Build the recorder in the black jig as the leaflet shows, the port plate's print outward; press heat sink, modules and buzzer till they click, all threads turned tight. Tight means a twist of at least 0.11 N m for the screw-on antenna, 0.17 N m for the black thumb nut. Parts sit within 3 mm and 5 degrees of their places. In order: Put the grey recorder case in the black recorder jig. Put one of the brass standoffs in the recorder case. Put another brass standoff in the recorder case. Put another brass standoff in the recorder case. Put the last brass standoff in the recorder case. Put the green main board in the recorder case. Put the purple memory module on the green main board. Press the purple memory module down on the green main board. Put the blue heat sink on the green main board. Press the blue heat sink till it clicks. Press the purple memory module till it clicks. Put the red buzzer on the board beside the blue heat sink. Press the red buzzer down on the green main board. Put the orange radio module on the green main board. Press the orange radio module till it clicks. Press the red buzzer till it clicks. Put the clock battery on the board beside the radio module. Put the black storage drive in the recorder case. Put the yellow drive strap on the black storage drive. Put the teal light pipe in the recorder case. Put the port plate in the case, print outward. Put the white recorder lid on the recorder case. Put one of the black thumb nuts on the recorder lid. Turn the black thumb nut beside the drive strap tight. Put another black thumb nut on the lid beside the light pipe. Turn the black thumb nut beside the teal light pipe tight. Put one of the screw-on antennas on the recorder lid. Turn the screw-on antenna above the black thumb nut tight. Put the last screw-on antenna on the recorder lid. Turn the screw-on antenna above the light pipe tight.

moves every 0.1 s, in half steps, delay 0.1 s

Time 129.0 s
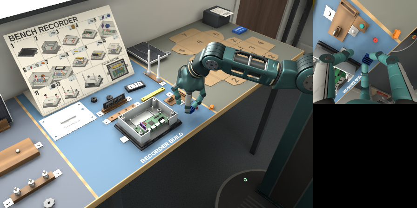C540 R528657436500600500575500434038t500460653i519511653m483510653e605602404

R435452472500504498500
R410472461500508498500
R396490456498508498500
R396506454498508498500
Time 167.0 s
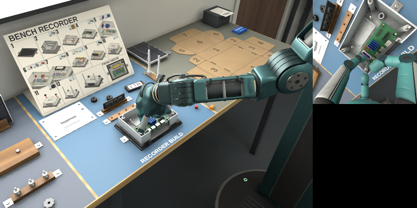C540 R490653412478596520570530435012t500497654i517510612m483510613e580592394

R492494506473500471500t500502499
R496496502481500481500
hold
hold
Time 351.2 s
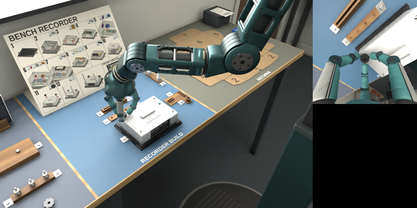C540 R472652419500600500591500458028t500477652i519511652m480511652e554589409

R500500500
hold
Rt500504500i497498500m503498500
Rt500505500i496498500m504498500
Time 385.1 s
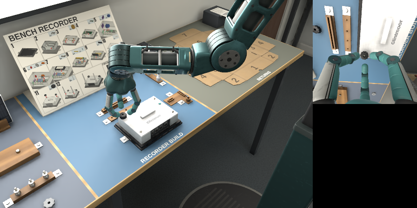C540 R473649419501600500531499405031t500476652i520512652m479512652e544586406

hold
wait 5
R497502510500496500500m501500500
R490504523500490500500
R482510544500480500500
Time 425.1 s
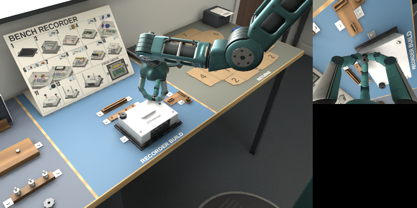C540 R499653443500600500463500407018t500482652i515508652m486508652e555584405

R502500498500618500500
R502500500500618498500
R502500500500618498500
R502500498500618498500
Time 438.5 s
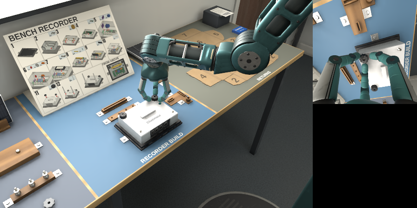C540 R499653443500600501493501400028t500477652i519511653m481511653e559585403

R500500500500500500500
hold
R502496500
R500492500
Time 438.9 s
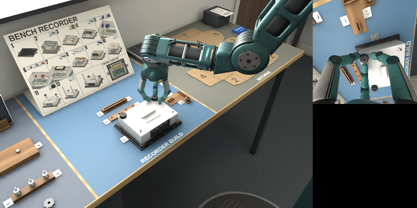C540 R499653443500600501493501400028t500477652i519511653m481511653e559586403

R500488500
R498484500
R500482500
R500484500
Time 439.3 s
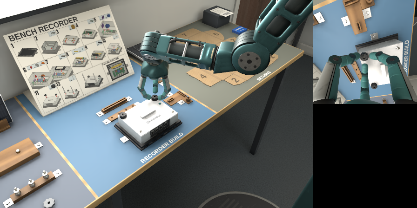C540 R499651443500600501493501400028t500477652i519511653m481511653e559586403

hold
hold
R500498500
hold
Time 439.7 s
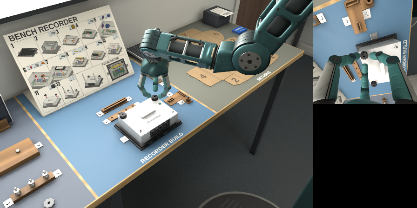C540 R499649443500600501493501400028t500477652i519511653m481511653e560586403

Rt500501500i499500500m501500500
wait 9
R501492508498498500500
R501478516498496500500
R503458532500490500500
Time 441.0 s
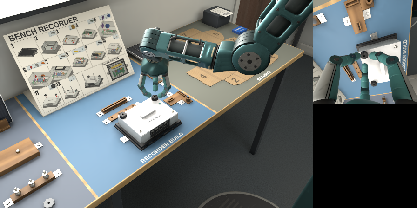C540 R499648444500600500493500400026t500478652i519511653m481511653e560586403

R504442546500486500500
R505436564500482500500
R507438580500478500500
R508456592500474500500
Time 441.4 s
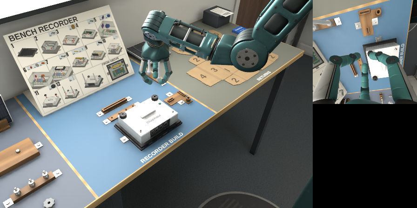C540 R499638453500600500502500400026t500478652i519511653m481511653e559585407

R508472600500470500500
R511494601500470500500
R508506598502472500500
R507514584502474500500
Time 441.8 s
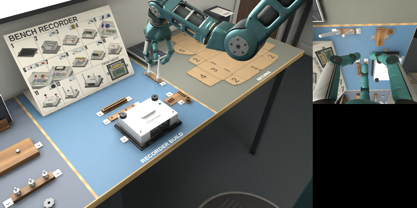C540 R501631472500600499522499402026t500478652i519511653m481511653e557582416

R506514570502478500500
R506512548500486502500
R503508530500492502500
R501504514
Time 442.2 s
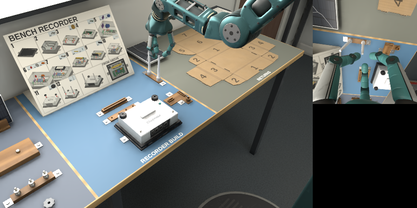C540 R502634487500600500536500407026t500478652i519511653m481511653e556579425

hold
hold
hold
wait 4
R498506500
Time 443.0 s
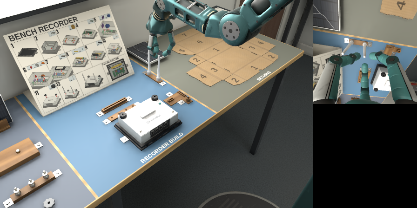C540 R503635489500600500538500407026t500478652i519511653m481511653e556578426

R498514500
R500524500
R502534498
R502544500
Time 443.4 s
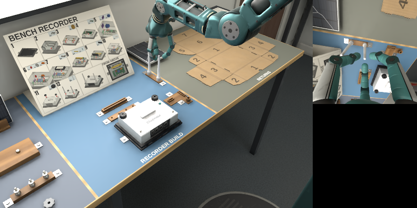C540 R502638489500600500538500407026t500478652i519511653m481511653e556578426

R500552500
R500554500
R500554500
R500550500
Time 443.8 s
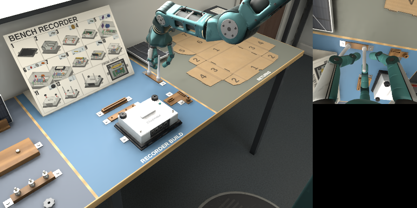C540 R503649489500600500538500407026t500478652i519511653m481511653e555577427

R500546502502500500500
R502540500
R500530500
R500518500
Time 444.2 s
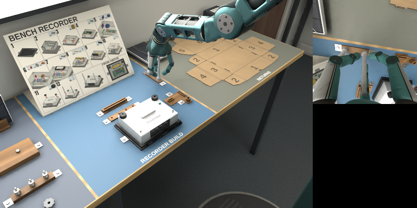C540 R503658489500600500538500407026t500478652i519511653m481511653e553575429

R500510500
hold
hold
hold
Rt500504500i496497500m504497500
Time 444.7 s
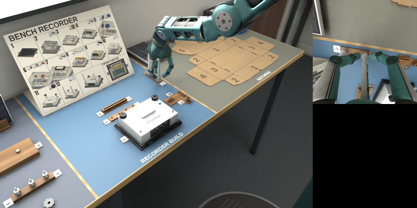C540 R503660489500600500538500407026t500478652i519511653m481511653e551574430

hold
Rt500504500i495497500m505497500
Rt500504500i495497500m505497500
Rt500504501i495497500m505497500
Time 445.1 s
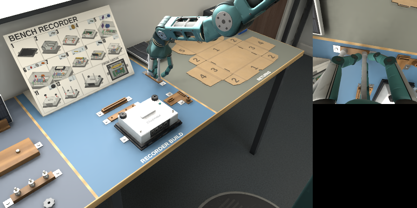C540 R503660489500600500538500407016t500483652i514508653m486508653e552574430

Rt500504501i495497500m505497500
Rt500505500i495497500m505497500
Rt500502499i498499499m501499499
Rt500506496i492496495m507496495
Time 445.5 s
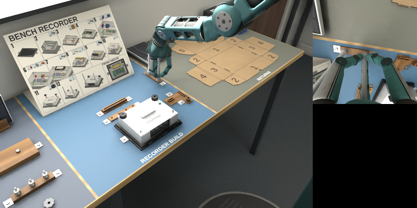C540 R503659489500600500538500407008t500487653i510506654m490506654e552574430

Rt500511494i486492491m513492491
Rt500514493i483490489m517490489
hold
Rm516491490
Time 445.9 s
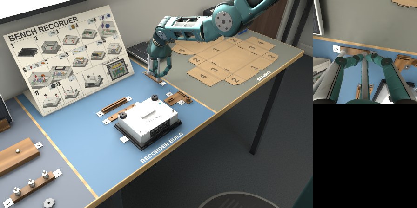C540 R503660489500600500538500407005t500488652i509505652m491505652e552574430

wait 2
R500496500
R500492500
R500484498
R502476498
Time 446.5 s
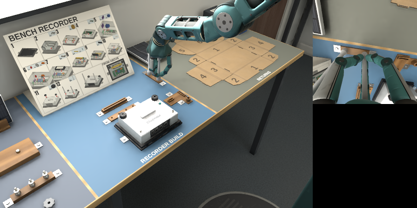C540 R503659489500600500538500407005t500488652i509505652m491505652e552574430

R511476487
R524480474
R535488459
R540494454
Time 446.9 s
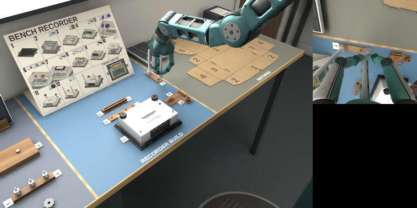C540 R506654485500600501538501407005t500488652i509505652m491505652e557579425

R537500459
R528502470
R515502485
hold
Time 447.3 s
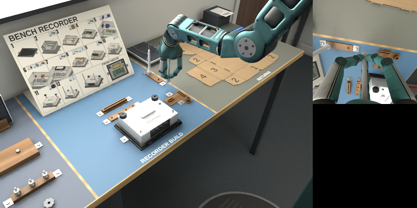C540 R513654478500600501538501407005t500488652i509505652m491505652e565585416

R500502500
hold
B499500500
B493500500
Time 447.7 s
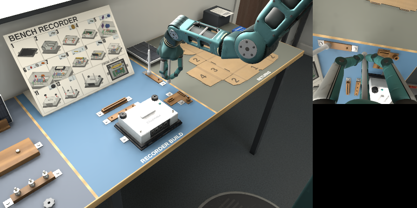C540 R513654478500600500538500407005t500488652i509505652m491505652e566585415

B486500500
B484500500
B490500500
hold
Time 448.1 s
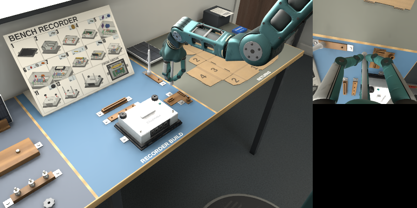C540 R516654474500600500538500407005t500488652i509505652m491505652e569585412

hold
hold
hold
hold
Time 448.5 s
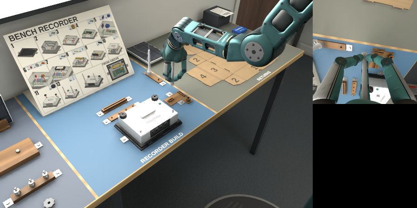C540 R516654474500600500538500407005t500488652i509505652m491505652e569585411

hold
hold
hold
hold
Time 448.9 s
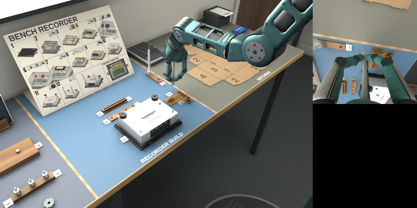C540 R516654474500600501538501407005t500488652i509505652m491505652e569585412

R498500502
R500492500e500492500
R502482498e500484500
R502480498e500480500
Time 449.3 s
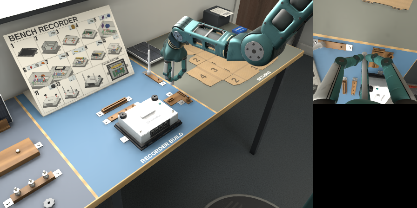C540 R516653474500600500538500407005t500488652i509505652m491505652e569585412

hold
hold
hold
hold
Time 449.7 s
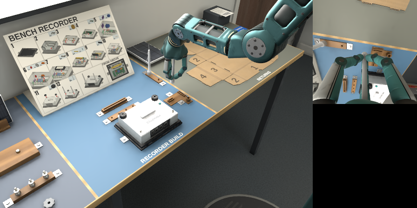C540 R516651474500600500538500407005t500488652i509505652m491505652e569582411

hold
R495494488
R490490475
R482480453500498500500
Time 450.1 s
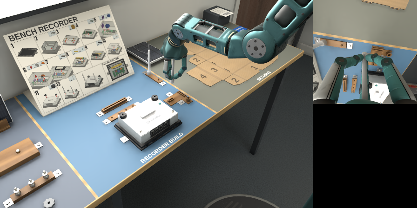C540 R516651472500600500538500407005t500488652i509505652m491505652e569583411

R474472434
R467468413500498500500i483490489m515491491
R461470399500498500500
R459476391
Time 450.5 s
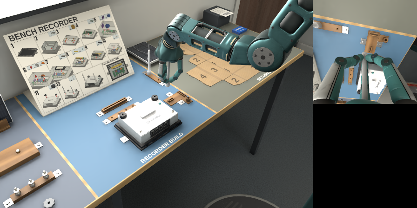C540 R510645458500600501539501408005t500488652i509505652m491505652e571584405

R459484391498498500500
R457492393498496500500
R457500393
R459504395
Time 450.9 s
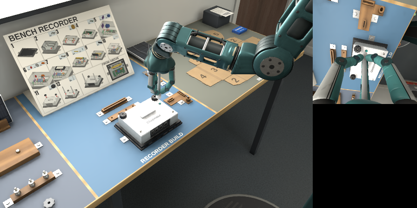C540 R501642435500600501541501409005t500488652i509505652m491505652e571586397

R461504399500498500500
R462504405500496500500
R465506413
R469506422498498500500
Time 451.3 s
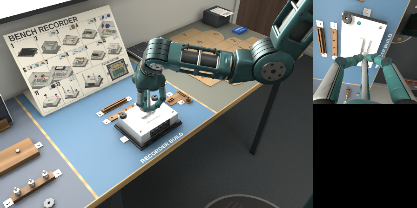C540 R493643415500600501542501409005t500488652i509505652m491505652e567585392

R474506434498498500500
R482504453
R490502471
R495502486
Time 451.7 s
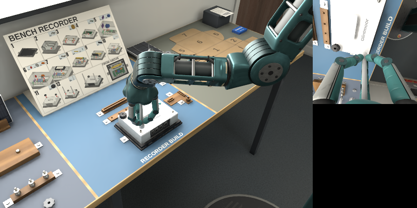C540 R489644403500600501543501410005t500488652i509505652m491505652e563583389

hold
R500500500
hold
hold
R500502502502500498500
